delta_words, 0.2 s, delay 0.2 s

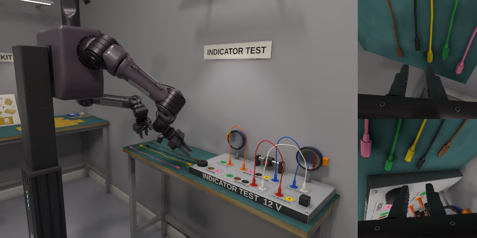R 58 434 1235, 71 70 3, 27 -32 91, 27. L -216 427 1524, 0 82 58, -75 38 -54, 28. Base. Camera 1316, 0 21 98, 100 -1 0

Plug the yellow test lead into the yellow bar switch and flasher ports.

R left 2 down 24 away 16 tipnear 18 ccw 2 tipright 4 L left 15 down 26 away 23 tipaway 8 cw 6 tipleft 23 B500500500
